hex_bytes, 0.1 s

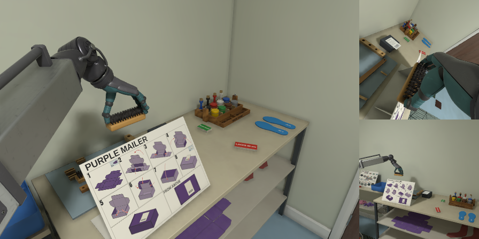R -175 315 651, 0 100 0, 74 0 68, 93, tips 16 -13 120, 21 109 116, 4 108 120, -12 104 119, -28 101 99. Base. Camera 675, -1 46 89, 100 2 0

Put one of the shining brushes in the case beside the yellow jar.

7F38017FA80080080003E8008008008008008008008008008008008008008008008017A2800
